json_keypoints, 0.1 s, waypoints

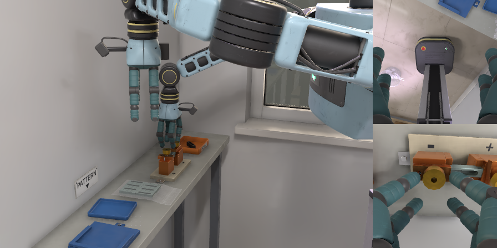R 410 -551 85, 0 0 -100, 35 94 0, 32, tips 18 -24 131, 19 24 131, -19 24 131, -19 -24 131. L 485 1 360, 0 0 -100, 0 -100 0, 112, tips 19 66 131, 19 -66 131, -19 -66 131, -19 66 131. Base. Camera 478 938 618, -8 -95 -30, -100 8 1
{"right": {"points": [409.9, -550.1, 204.8, 400.7, -575.0, 84.9, 418.8, -526.1, 84.7], "thumb": [18.5, -24.2, 131.3], "index": [18.6, 24.1, 130.9], "middle": [-18.6, 23.6, 131.2], "ring": [-18.6, -23.6, 130.9]}, "left": {"points": [485.1, 1.2, 479.9, 484.9, -64.5, 359.8, 484.9, 67.2, 360.0], "thumb": [18.6, 66.1, 131.0], "index": [18.6, -66.1, 131.0], "middle": [-18.6, -66.1, 131.0], "ring": [-18.6, 66.1, 131.0]}, "base": [0.0, 0.0, 0.000]}

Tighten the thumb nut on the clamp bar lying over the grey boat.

{"right": {"points": [407.9, -533.9, 204.6, 422.5, -556.2, 84.7, 393.5, -512.3, 84.5], "thumb": [18.5, -24.1, 131.4], "index": [18.6, 24.6, 130.5], "middle": [-18.6, 23.9, 131.2], "ring": [-18.6, -23.6, 130.7]}, "left": {"points": [484.4, 0.9, 479.7, 484.4, -65.0, 359.7, 484.4, 66.7, 359.7]}, "base": [0.0, 0.4, 0.000]}
